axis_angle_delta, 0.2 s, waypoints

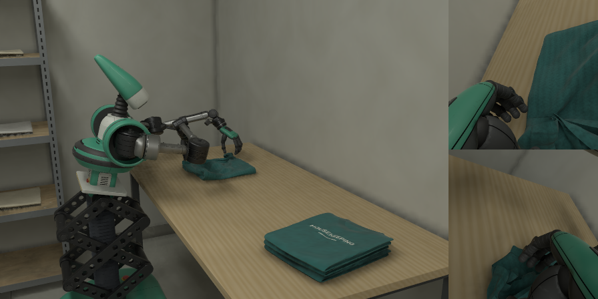R 455 185 62, 1 2 -100, 67 74 2, 50, tips 15 14 124, 21 79 125, 4 80 125, -12 80 121, -28 82 110. L 685 158 62, 1 -1 -100, -64 77 -1, 50, tips 15 -14 124, 21 -79 125, 4 -79 125, -12 -80 121, -27 -81 109. Base. Camera -236 -2022 707, 36 89 -26, 92 -38 -2

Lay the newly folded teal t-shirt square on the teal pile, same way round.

right position: -0.3 -1.1 3.5; rotation: -0.14 -0.07 -0.99 3.0; gripper: 5.1; thumb: 0.0 -0.1 0.0; index: 0.0 0.0 0.0; middle: 0.0 0.0 0.0; ring: 0.0 0.0 0.0; little: 0.0 0.0 0.0
left position: 0.0 -0.9 3.2; rotation: -0.07 -0.91 0.41 0.8; gripper: 5.0; thumb: 0.0 0.1 0.0; index: 0.0 -0.1 0.0; middle: 0.0 0.0 0.0; ring: 0.0 0.0 0.0; little: 0.0 0.0 0.0
base: 0.0 0.1 0.0
